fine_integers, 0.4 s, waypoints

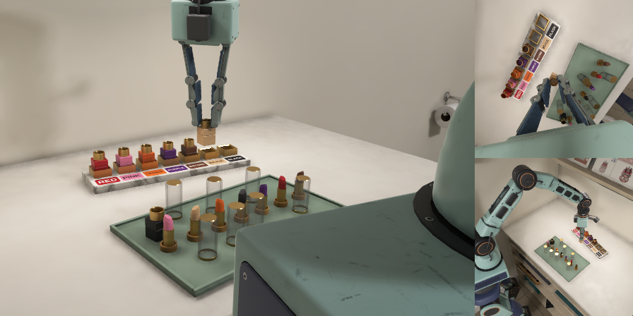R 604 -32 137, 5 -5 -100, -61 -79 0, 20. Camera -92 263 328, 84 -43 -34, -44 -90 4
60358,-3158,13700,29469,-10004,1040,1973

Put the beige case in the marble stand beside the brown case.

69036,-7342,11050,29185,-10717,1257,1688
